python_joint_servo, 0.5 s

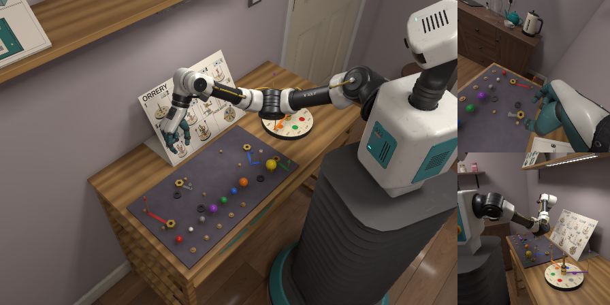R joints 37 40 88 66 -93 -13, 536 -379 993, -11 23 -97, 91 42 0, 23, tips 15 21 124, 15 73 125, 7 44 75, -10 41 66, -21 39 60. Torso joints 353. Base. Camera 692 462 1902, -24 -62 -75, -93 36 0
arm.servo_j([0.651, 0.703, 1.530, 1.157, -1.629, -0.224])
arm.gripper.move(0.023)
arm.move_thumb(0.015, 0.021, 0.124)
arm.move_index(0.015, 0.073, 0.125)
arm.move_middle(0.007, 0.044, 0.075)
arm.move_ring(-0.010, 0.041, 0.066)
arm.move_little(-0.021, 0.039, 0.060)
torso.move(0.353)
base.move(0.000, 0.000, 0.000)

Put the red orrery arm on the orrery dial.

arm.servo_j([0.648, 0.706, 1.532, 1.160, -1.627, -0.224])
arm.move_middle(0.006, 0.044, 0.074)
arm.move_ring(-0.010, 0.040, 0.066)
base.move(0.019, -0.005, 0.261)
